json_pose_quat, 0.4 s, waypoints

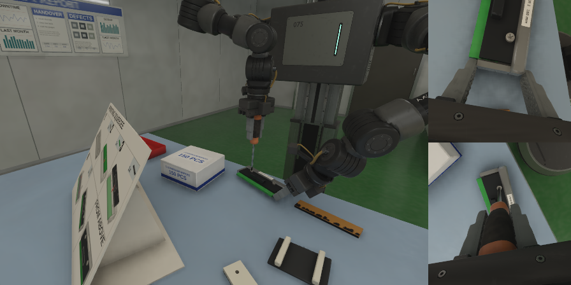R 416 -68 157, 0 -1 -100, -93 36 0, 29. L 467 72 18, -19 -58 -79, -95 31 0, 58. Base. Camera 1035 232 392, -75 -56 -36, -60 80 0
{"right": {"position": [0.416, -0.068, 0.157], "rotation": [0.001, 0.566, -0.824, 0.003], "gripper": 0.029}, "left": {"position": [0.467, 0.072, 0.018], "rotation": [0.262, 0.553, -0.767, 0.192], "gripper": 0.058}, "base": [0.000, 0.000, 0.000]}

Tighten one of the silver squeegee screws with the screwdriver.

{"right": {"position": [0.416, -0.068, 0.164], "rotation": [-0.001, 0.418, -0.909, 0.000], "gripper": 0.000}, "left": {"position": [0.467, 0.072, 0.017], "rotation": [0.262, 0.553, -0.767, 0.191], "gripper": 0.048}}
